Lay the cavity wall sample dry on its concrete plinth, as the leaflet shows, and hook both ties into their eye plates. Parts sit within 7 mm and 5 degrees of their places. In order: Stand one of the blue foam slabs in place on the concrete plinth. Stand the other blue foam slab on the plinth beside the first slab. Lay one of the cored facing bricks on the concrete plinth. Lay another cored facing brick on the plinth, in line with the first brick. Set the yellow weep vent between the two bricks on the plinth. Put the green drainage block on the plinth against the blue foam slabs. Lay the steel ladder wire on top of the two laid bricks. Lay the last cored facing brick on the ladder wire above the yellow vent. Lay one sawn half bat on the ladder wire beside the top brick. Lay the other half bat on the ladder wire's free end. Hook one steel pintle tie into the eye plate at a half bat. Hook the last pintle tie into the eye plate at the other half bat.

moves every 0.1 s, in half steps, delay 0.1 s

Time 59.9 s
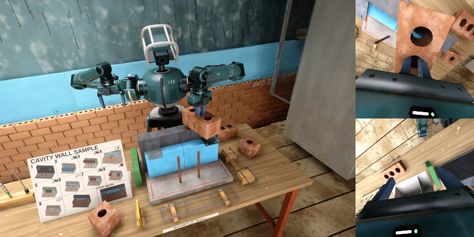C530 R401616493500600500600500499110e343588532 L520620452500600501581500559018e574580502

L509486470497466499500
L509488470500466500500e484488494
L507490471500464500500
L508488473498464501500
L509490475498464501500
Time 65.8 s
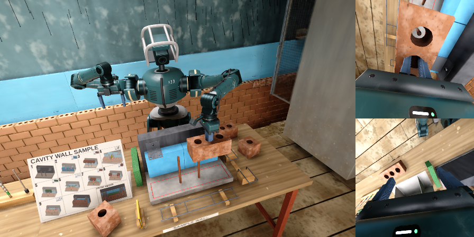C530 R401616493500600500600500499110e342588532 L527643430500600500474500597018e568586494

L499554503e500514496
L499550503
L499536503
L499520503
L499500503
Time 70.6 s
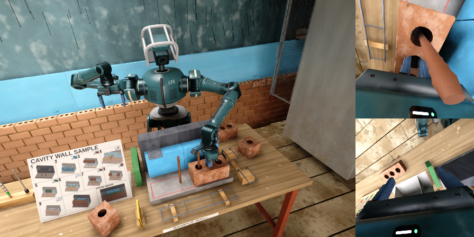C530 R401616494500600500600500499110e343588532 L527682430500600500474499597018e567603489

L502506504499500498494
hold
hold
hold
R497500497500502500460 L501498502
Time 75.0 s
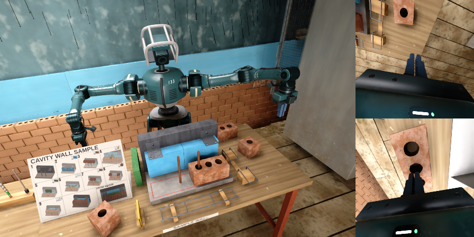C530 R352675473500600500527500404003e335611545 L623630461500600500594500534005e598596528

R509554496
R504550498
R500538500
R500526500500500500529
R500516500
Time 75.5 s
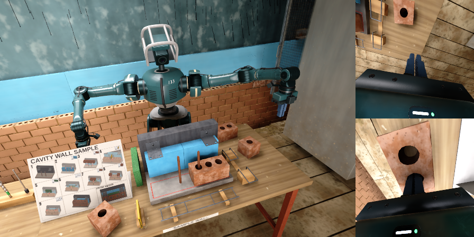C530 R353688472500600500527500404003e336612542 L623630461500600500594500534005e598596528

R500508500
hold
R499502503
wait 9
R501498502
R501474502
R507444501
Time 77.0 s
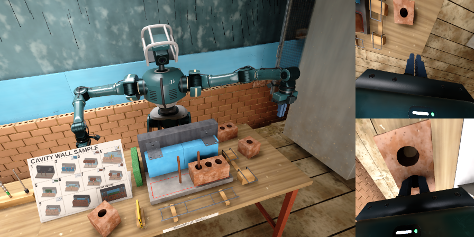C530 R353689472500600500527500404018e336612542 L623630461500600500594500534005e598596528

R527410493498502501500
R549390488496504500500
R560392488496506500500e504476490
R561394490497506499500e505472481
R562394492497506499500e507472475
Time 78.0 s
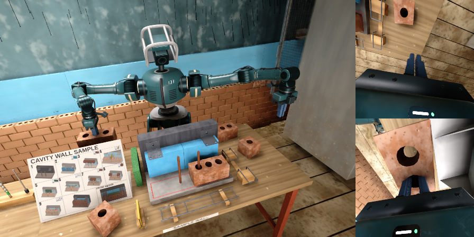C530 R377648470500600501518501402018e339601534 L623630461500600501594500534005e598596528

R564402488498506501500
R567408483498506501500
R572416475497506499500
R575426467497506499500e551442446
R577440455498506501500e561444442
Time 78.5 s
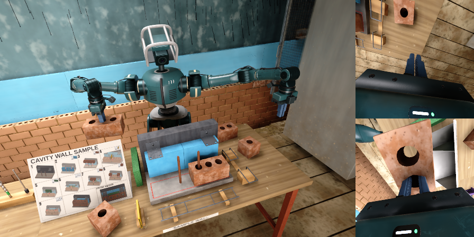C530 R392628467500600501512501401018e347588521 L623630461500600501594500534005e598596528

R577452446498506501500e568454439
R577466440500506500500e574466439 L501502502
R577474436499506498500e577474440
R574482433497504499500e580482443
R574484433496504502500
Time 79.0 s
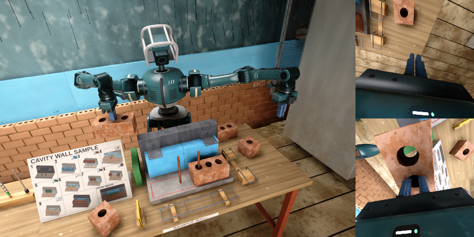C530 R416618450500600501505501400018e366578504 L623630461500600501594500534005e598596528

R572486433498506501500
R568484435497506499500
R554484447498504501500
R537486463498504501500
R516484482
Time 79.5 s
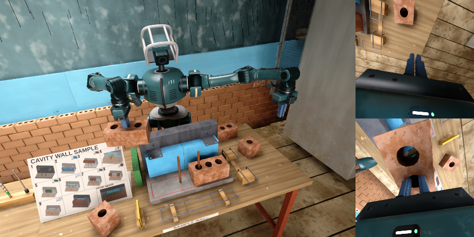C530 R435618432500600501500501400018e390578490 L623630461500600501594500534005e598596528

hold
R495482504
hold
hold
hold
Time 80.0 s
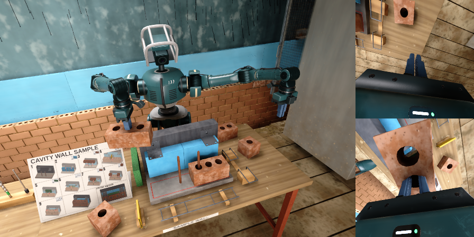C530 R437618429500600500499500400018e394578489 L623630461500600501594500534005e598596528

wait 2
B500500501
B501500504
B502500506
B502500509
B502499511
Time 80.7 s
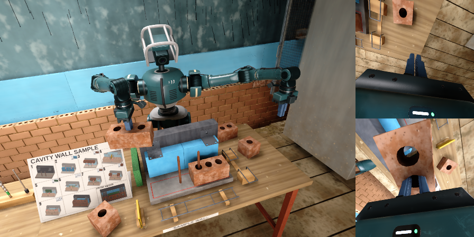C530 R439618428500600500500500400018e394578488 L625630462500600501593500536005e598596529

B503499513
B503500514
B503500515
B504500516
B504500516
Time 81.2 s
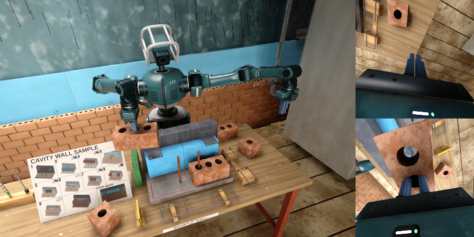C530 R446618425500600500505500400018e398578483 L630630469500600501591500540005e600596534

B504500516
B504500516
B503500515
B503500514
B503500513
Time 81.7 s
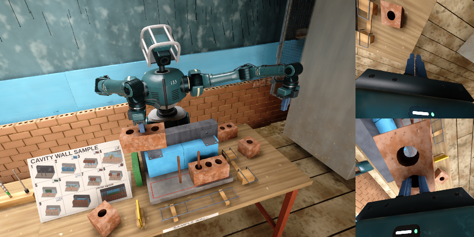C530 R455618422500600500512500401018e404578476 L636630477500600501589500546005e601596540

B503500511
B502500508
B501500506
B501500504
hold
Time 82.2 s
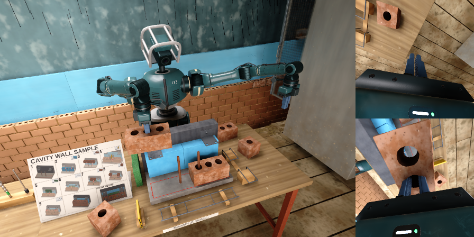C530 R460618421500600500515500401018e407578472 L638630481500600501587500549005e602596544

B500500502
B501500505
B502499508
B503499511
B503500513
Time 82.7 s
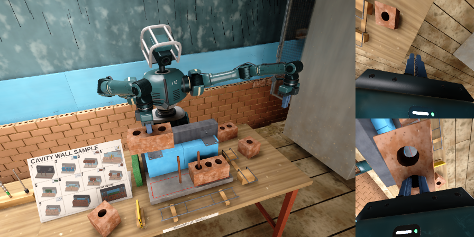C530 R463618420500600500517500401018e409578471 L640630484500600501586500551005e603596546

B503500515
B503500516
B504500516
B504500515
B503500513
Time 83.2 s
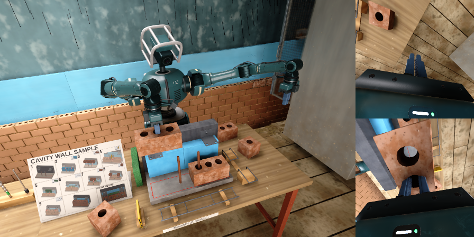C530 R471618418500600500523500403018e415578466 L645630493500600501583500556005e604596552

B502500511
B502500509
B502500506
hold
hold
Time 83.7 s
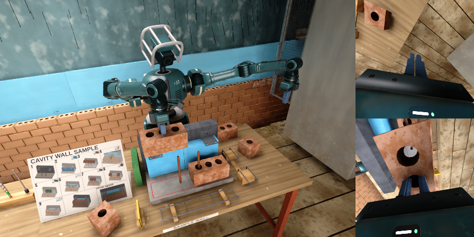C530 R477618417500600500526500403018e419578462 L647630497500600501581500559005e604596556

hold
hold
hold
R499498503
hold
hold
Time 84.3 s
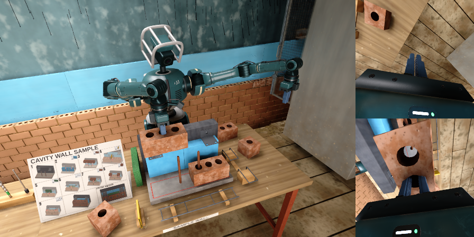C530 R477619417500600500526500403018e418579462 L647630497500600501581500559005e604596556

hold
hold
hold
hold
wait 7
R502512504
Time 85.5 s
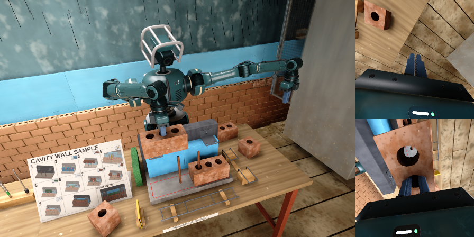C530 R476620417500600500526500403018e418579462 L647630497500600501581500558005e604596556

R503540503
R503548501
R503530501
R500508504
hold
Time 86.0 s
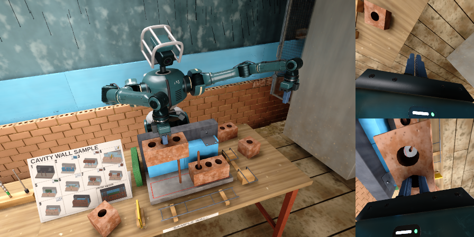C530 R477632416500600500526500403018e416584460 L647630497500600501581500558005e604596556

hold
hold
hold
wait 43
R501504502
R502526499
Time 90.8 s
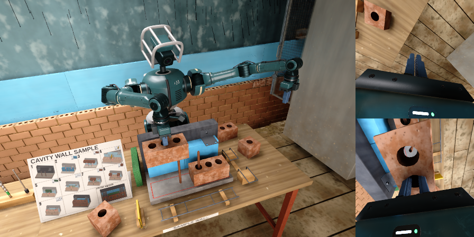C530 R477633416500600500526500403018e416584460 L647630497500600501581500559005e604596556

R500546500501500502500
R500552500
R500560504
R500564504
R500554504
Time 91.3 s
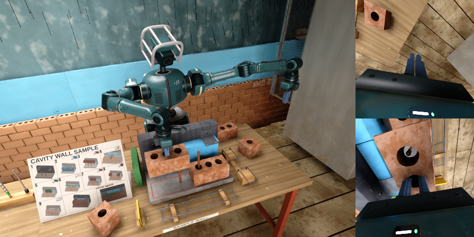C530 R477649416499600500526500403018e415592457 L647630497500600501581500559005e604596556

R499534503e501510497
R499508503
hold
hold
R501482502
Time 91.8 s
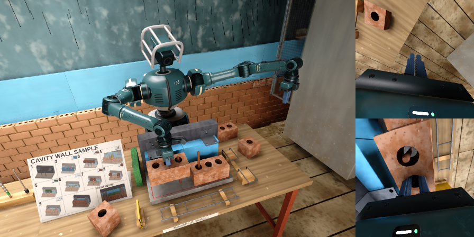C530 R477661416499600501526501403018e414596456 L647630497500600501581500559005e604596556

hold
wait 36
R501502502
R501524502
R499538503
R501538502
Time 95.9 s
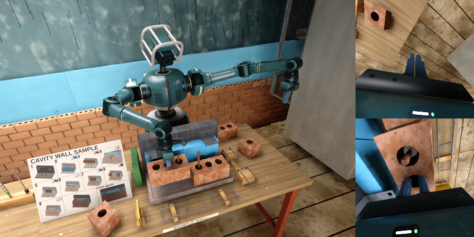C530 R477666416499600500526501403018e415599455 L647630497500600501581500559005e604596556

R501534502
R501530502
R501520502
R499510503
R499504503
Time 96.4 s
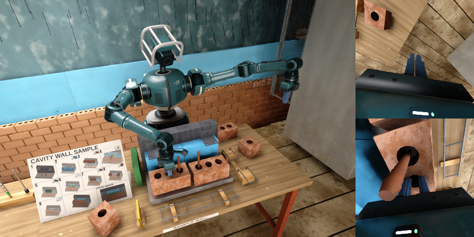C530 R477678416499600500526501403018e416605454 L647630497500600501581500559005e604596556

R501502502
R501498502
hold
hold
hold
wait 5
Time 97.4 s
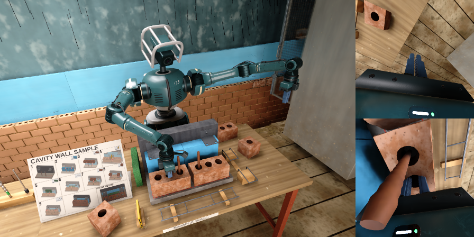C530 R477681416499600500526500403018e416607454 L647630498500600500581500559005e604596556

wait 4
R501496502500498500491
R501496502500498500491
R498500501500500500495
hold
R498494501
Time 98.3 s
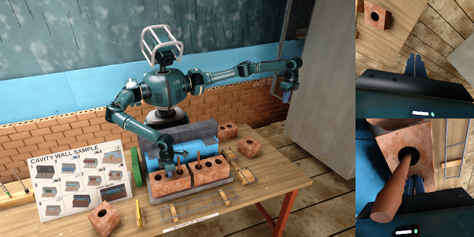C530 R477681416499600500527500404005e416606454 L647630498500600500581500558005e604596556

R500472500
R501448497
R501434497
R498432494500504500529
R483446485500518500500
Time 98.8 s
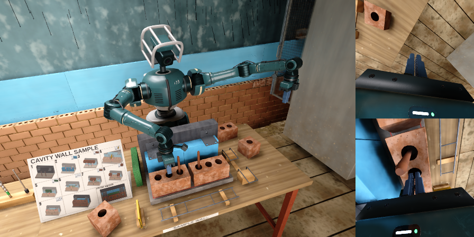C530 R477669416499600500526500403006e415602455 L647630498500600500581500558005e604596556

R468462474500536500500e485474506
R453482465500552500500
R443498461500562500500
R438506461502568499500
R441512462500568500500
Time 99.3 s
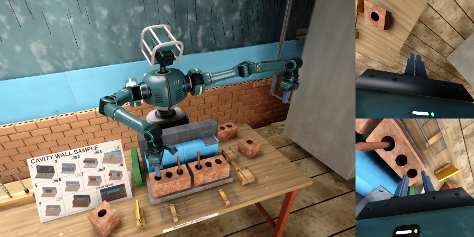C530 R466663408500600500482500402034e411597456 L647630498500600500581500559005e604596556

R441518462500568500500
R443522463500566500500
R443526463500566500500
R446530464500568500500
R447532466498568501500
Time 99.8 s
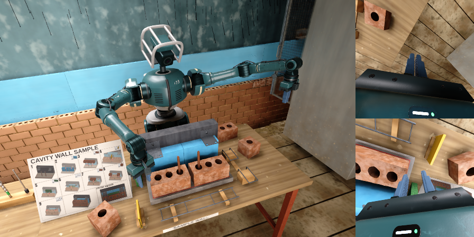C530 R450668397500600501425500433034e406601456 L647630498500600500581500558005e604596556

R450530469498562501500
R461524473499548498500
R473518483500532500500
R488508492
R497502499498502501500
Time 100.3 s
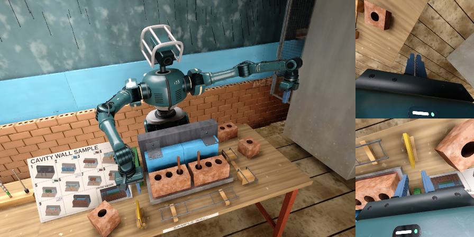C530 R439675390500600500404500474034e405606456 L647630498500600500581500558005e604596556

hold
R500498500500500500500
hold
hold
hold
R506520500
